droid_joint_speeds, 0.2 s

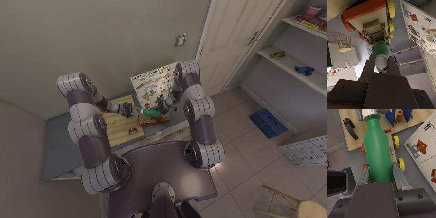R joints -2 57 6 109 -96 -42 12, 428 -30 91, 1 66 -75, 100 -2 0, 49. L joints 11 62 -6 114 -106 -58 163, 433 78 146, 2 -83 -56, 88 -26 41, 31. Torso joints 794. Base. Camera 11 -13 834, 51 -10 -85, -19 -98 0

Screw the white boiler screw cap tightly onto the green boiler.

[0.00, 0.00, 0.00, 0.00, 0.00, 0.00, 0.00, 0.54, 0.00, 0.00, 0.00, 0.00, 0.00, 0.00, 0.00, 0.73, 0.000, 0.000, 0.000, 0.00]
